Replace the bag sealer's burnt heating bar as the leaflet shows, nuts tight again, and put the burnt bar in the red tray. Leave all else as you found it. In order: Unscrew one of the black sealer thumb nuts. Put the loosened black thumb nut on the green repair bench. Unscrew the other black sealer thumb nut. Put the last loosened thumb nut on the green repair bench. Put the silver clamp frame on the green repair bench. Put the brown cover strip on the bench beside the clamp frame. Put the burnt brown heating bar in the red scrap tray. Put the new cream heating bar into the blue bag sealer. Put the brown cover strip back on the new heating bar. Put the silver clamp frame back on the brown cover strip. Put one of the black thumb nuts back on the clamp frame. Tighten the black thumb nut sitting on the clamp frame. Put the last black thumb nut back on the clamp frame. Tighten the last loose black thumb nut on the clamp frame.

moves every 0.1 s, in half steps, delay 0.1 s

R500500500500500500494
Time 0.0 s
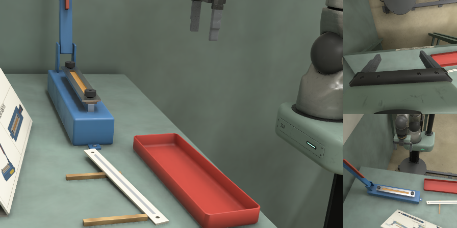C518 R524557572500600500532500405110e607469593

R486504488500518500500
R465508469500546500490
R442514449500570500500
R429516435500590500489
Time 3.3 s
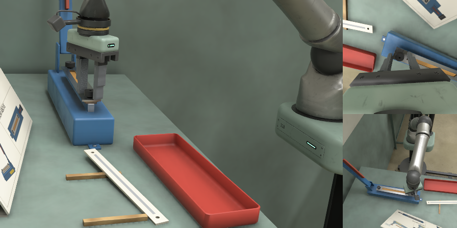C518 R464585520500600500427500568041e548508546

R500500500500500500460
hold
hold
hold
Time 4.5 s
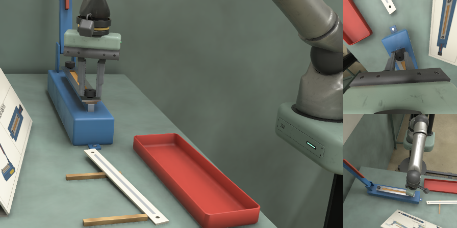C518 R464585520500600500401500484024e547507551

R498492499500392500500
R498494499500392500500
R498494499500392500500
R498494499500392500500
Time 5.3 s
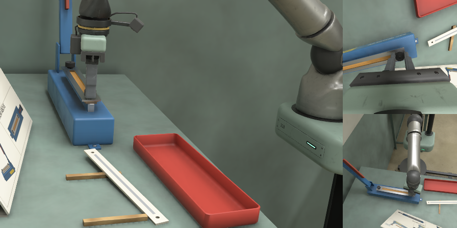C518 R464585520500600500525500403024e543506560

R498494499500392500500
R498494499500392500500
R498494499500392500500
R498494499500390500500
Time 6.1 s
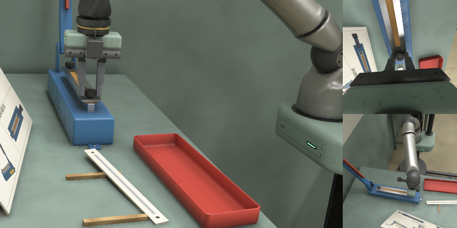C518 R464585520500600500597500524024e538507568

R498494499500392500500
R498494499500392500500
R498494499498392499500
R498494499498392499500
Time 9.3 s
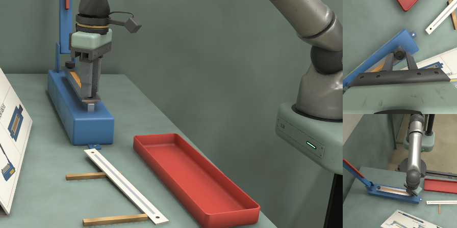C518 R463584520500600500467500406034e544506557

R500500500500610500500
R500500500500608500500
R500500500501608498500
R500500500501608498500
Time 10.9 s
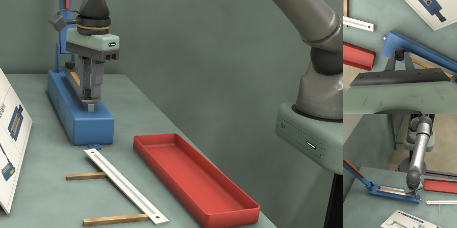C518 R464585520500600500424500565023e549509546

R500494500500406500500
R499494502500394500500
R499494502498392499500
R499494502498392499500
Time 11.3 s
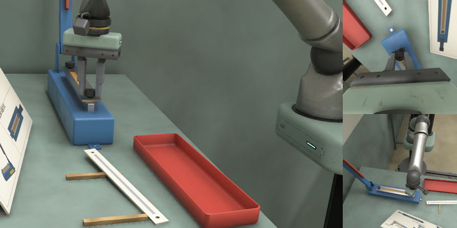C518 R464585520500600500400500495023e547507549

R499494502500392500500
R499494502500390500500
R497494501500390500500
R497494501500392500500
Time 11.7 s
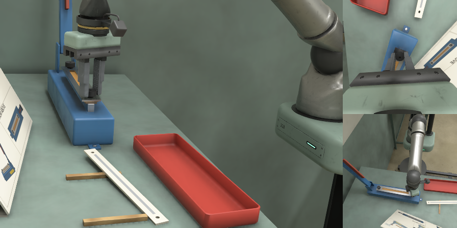C518 R464585520500600500429500430023e545506554

R497494501500392500500
R497494501500392500500
R497494501500392500500
R498496499500392500500
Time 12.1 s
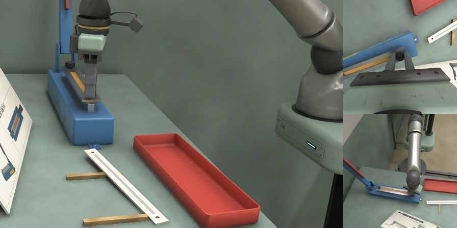C518 R464585520500600500514500401023e543506559

R498496499500392500500
R498496499500392500500
R498496499498390499500
R498496499498390499500
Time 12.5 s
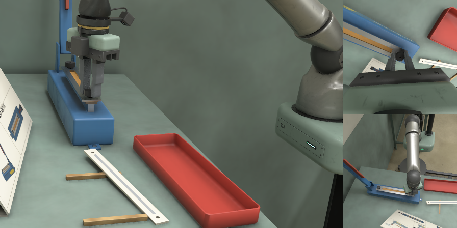C518 R464584520500600501583500444023e541506563

R498496499498392499500
R498496499498392499500
R498496499497392501500
R498496499498392499500
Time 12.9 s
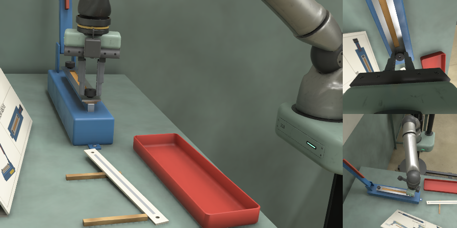C518 R464584520500600501599500514023e538507567

R498496499500392500500
R500496500500392500500
R500496500498392499500
R500496500498390499500
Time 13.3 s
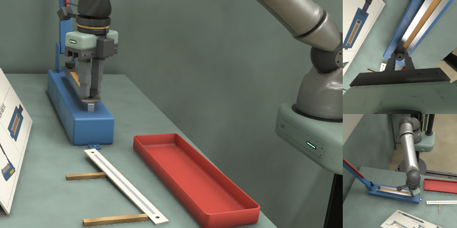C518 R464584520500600500548500588023e536508571

R500496500500398500500
R500496500500438500500
hold
hold
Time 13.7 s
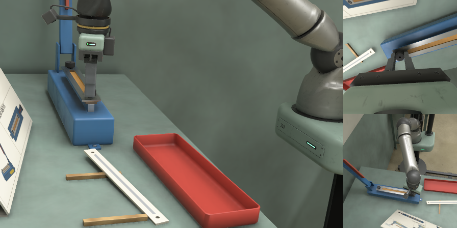C518 R464584520500600500491500600023e534510575

hold
R500496500500500500511
hold
hold
R501502498500500500500
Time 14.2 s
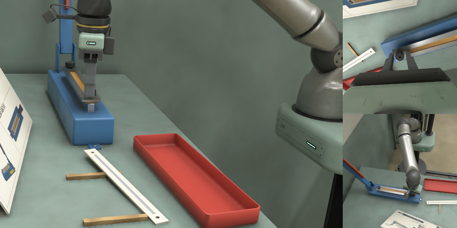C518 R463584520500600500491500600034e534510575

R500502500500524500500
R502500501500568500500
R501500498500600500500
R500500500500608500500
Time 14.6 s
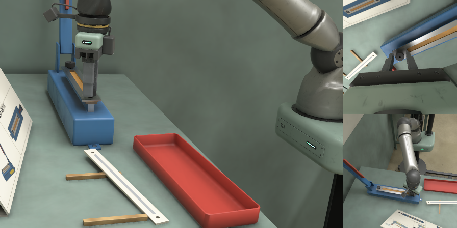C518 R464584520500600500515500599034e535509574

R500500500500608500500
R502500501500608500500
R500500500500608500500
R500500500500608500500
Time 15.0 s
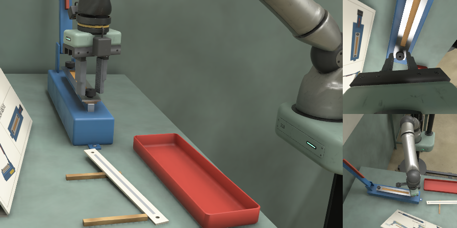C518 R464584520500600500583500556034e538507569

R500500500500608500500
R500500500500608500500
R500500500500608500500
R500500500501608498500
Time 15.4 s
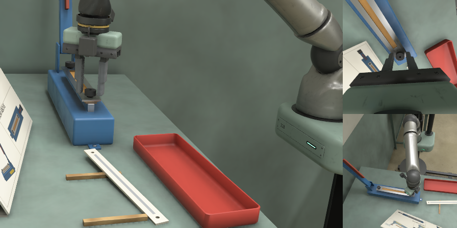C518 R464584520500600500597500476034e540506565

R500500500501608498500
R500500500500608500500
R500498500500608500500
R500500500500608500500
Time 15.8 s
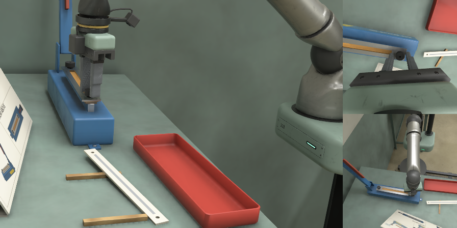C518 R464584520500600500556500417034e542506560

R500502500500608500500
R500500500500610500500
R500498500500608500500
R500500500500608500500
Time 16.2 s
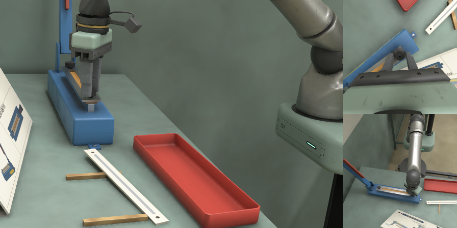C518 R464584520500600500466500406034e544506556

R500500500500608500500
R500500500500608500500
R500500500500608500500
R500502500500608500500
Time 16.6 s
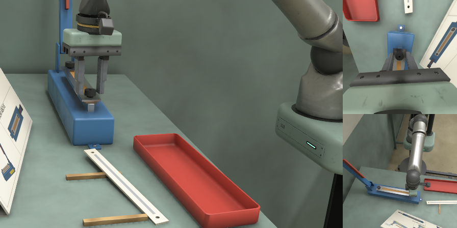C518 R464584520500600500408500461034e546506552

R500502500500608500500
R500500500500608500500
R500500500500592500500
R500504500500562500500
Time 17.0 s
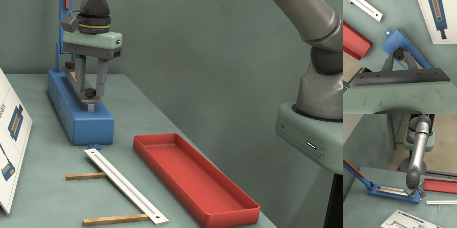C518 R464584520500600500406500533034e548508547

R500506500500534500500
hold
R500500500
R500498500500500500500
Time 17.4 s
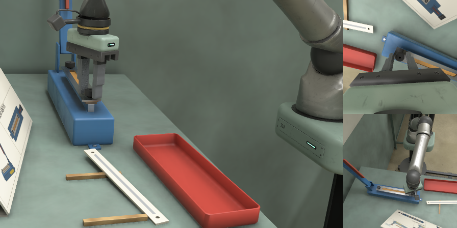C518 R464585520500600500427500568034e549509545

R500500500500500500466
hold
hold
hold
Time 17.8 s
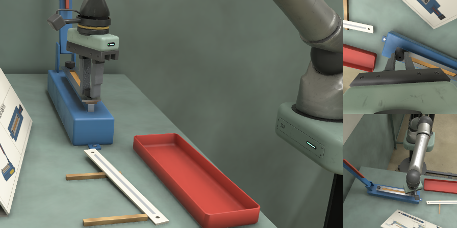C518 R464585520500600500427500568024e549509545

R500498500501492498500
R500496500500478500500
R500494500500450500500
R500494500500418500500
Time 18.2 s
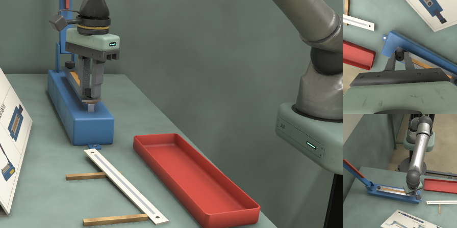C518 R464585520500600500419500558024e549509546

R500494500500398500500
R499494502500392500500
R499494502500392500500
R499494502500392500500
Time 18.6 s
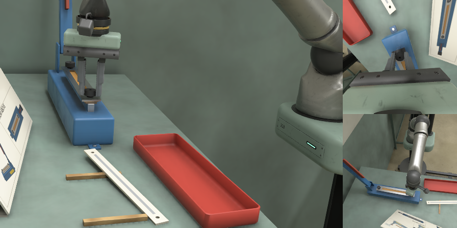C518 R464585520500600500401500485024e547507549

R499494502500392500500
R499494502500392500500
R497494501500392500500
R497494501500392500500
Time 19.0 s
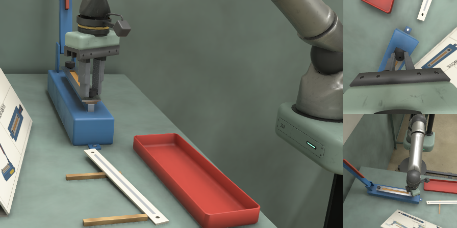C518 R464585520500600500445500417024e545506554

R497494501500392500500
R497494501500390500500
R497494501500390500500
R498494499500392500500
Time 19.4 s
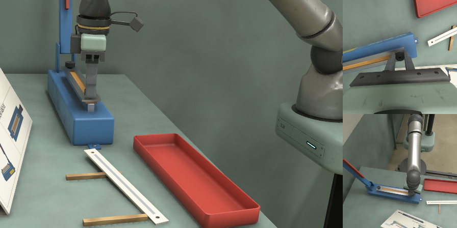C518 R464584520500600500525500403024e543506559

R498494499498392499500
R498494499498392499500
R498494499500392500500
R498494499500392500500
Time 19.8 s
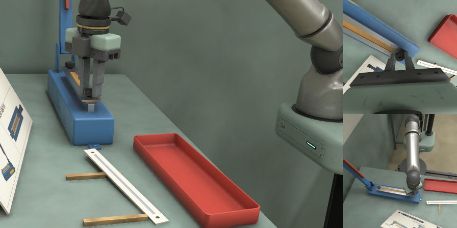C518 R464584520500600500588500453024e541506563

R498494499498392499500
R498494499498392499500
R498494499498390499500
R498494499498392499500
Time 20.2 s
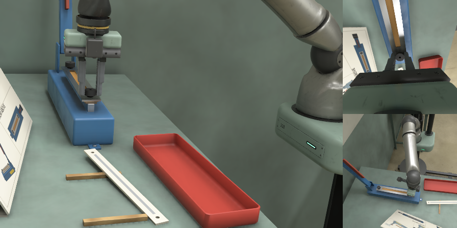C518 R464584520500600501597500524024e538507567

R498494499498392499500
R500494500499392502500
R500494500499392502500
R500494500498392499500
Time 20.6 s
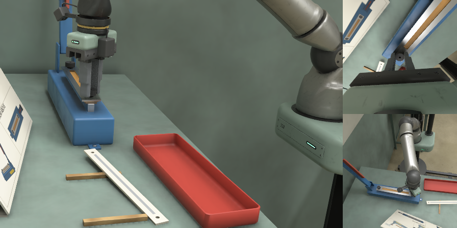C518 R464584520500600500538500592024e536508572

R500494500498416499500e486510520
R500494500500460500500
hold
hold
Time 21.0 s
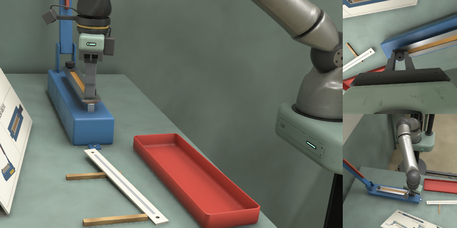C518 R464584520500600500490500600024e534510575

R500494500500500500510
hold
hold
hold
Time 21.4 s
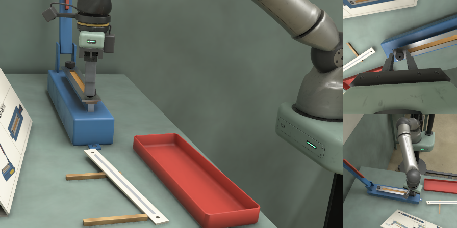C518 R463583520500600500490500600034e534510575

R502504501500508500500
R500502500500546500500
R500500500500588500500
R501500498500606500500
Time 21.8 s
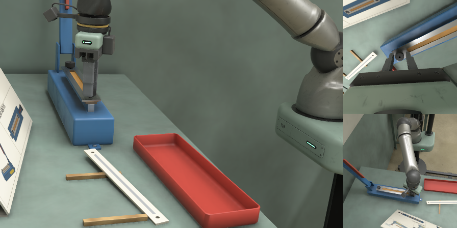C518 R463584520500600500506500600034e534510574

R500500500500608500500
R500500500500608500500
R500500500500608500500
R501500498500608500500
